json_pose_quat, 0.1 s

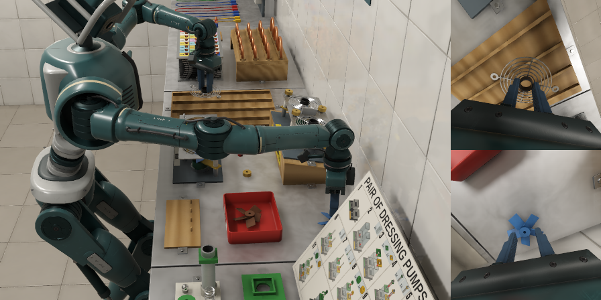R 644 -355 51, 3 -3 -100, 30 95 -2, 38. L 375 329 92, -1 1 -100, -66 75 1, 27. Base. Camera 223 -1543 942, 10 86 -51, 99 -12 0
{"right": {"position": [0.644, -0.355, 0.051], "rotation": [0.018, 0.152, 0.988, -0.013], "gripper": 0.038}, "left": {"position": [0.375, 0.329, 0.092], "rotation": [0.002, 0.354, -0.935, -0.006], "gripper": 0.027}, "base": [0.000, 0.000, 0.000]}

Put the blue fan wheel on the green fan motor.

{"right": {"position": [0.648, -0.361, 0.034], "rotation": [0.031, 0.156, 0.987, -0.012]}, "left": {"gripper": 0.000}}
